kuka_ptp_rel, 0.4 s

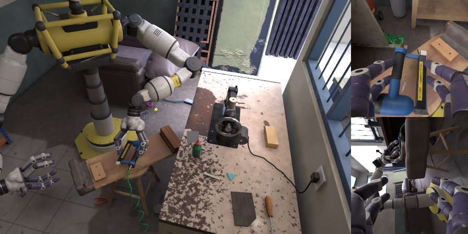R joints 18 39 -17 62 -60 104 -107, 561 -409 537, -19 97 -14, 2 -14 -99, 135, tips 29 -80 235, 29 81 234, -29 80 234, -29 -81 235. L joints 63 37 -92 117 32 -60 146, 666 60 566, 49 -35 -80, -58 -81 0, 95, tips 30 60 235, 29 -61 235, -29 -68 235, -29 68 235. Torso joints 483. Camera 1637 -139 1797, -64 34 -69, 44 90 3

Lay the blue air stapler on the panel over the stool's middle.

R: PTP_REL {A1 -0.02, A2 0.04, A3 0.04, A4 0.11, A5 0.05, A6 -0.01, A7 0.09}
R: GRIP(135.5)
L: PTP_REL {A1 -3.21, A2 -0.46, A3 -1.56, A4 -0.33, A5 -4.87, A6 0.72, A7 2.07}
L: GRIP(95.5)
SET_torso({t1 -0.9})
